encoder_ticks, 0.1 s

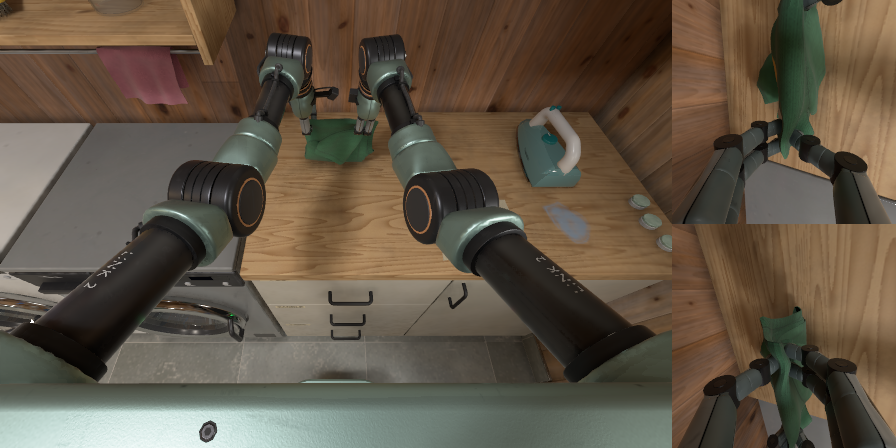R joints 62 -15 40 -8 -80 -165, 757 -69 1032, 38 6 -92, -92 7 -38, 2, tips 0 -11 145, 12 8 146, -12 8 146. L joints 64 -15 36 -8 -78 11, 764 69 1032, 38 -6 -92, -92 2 -39, 2, tips 0 13 144, 12 -7 147, -12 -6 146. Torso joints 782. Base. Head 0 57. Camera 126 0 1530, 54 0 -84, 0 -100 0
2751,1873,2503,1951,1141,171,2,0,-11,145,12,8,146,-12,8,146,2776,1876,2456,1957,1166,2171,2,0,13,144,12,-7,147,-12,-6,146,782,0,0,2048,2047,2696

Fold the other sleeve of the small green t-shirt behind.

2750,1872,2505,1948,1144,178,0,0,21,124,12,-17,132,-12,-16,132,2778,1876,2455,1954,1168,2171,0,0,-19,125,12,20,131,-12,19,131,782,0,0,2048,2047,2694
